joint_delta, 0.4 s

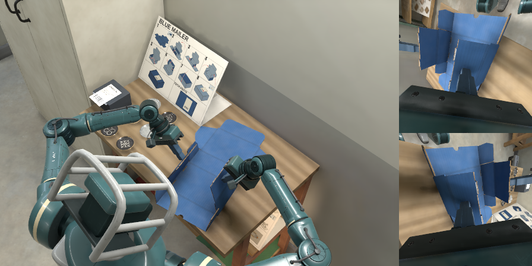R joints 84 45 -81 98 107 -66 52, 485 -84 134, 3 58 -81, 3 81 58, 0. L joints 84 44 -81 94 111 -70 44, 491 100 135, -1 -57 -82, 2 82 -57, 0. Torso joints 304. Base. Camera -268 -408 1340, 56 32 -76, 49 -87 0

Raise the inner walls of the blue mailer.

R482617509493555460345500 L473599525471538445376501 T498
